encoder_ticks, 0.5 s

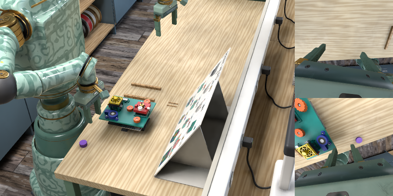R joints 99 63 -110 132 106 -91 108, 345 -253 95, 0 0 -100, -19 -98 0, 42. L joints 95 65 -92 113 121 -105 64, 432 317 151, 1 0 -100, -29 -96 0, 110. Torso joints 358. Base. Camera 973 -1252 1055, -31 73 -61, 94 34 -6
3178,2765,795,3553,3259,1015,3278,42,3130,2786,998,3334,3429,850,2781,110,358,0,0,2048

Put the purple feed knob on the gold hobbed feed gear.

3089,2903,769,3552,3128,1084,3115,42,3131,2786,997,3334,3428,850,2782,110,358,0,0,2048
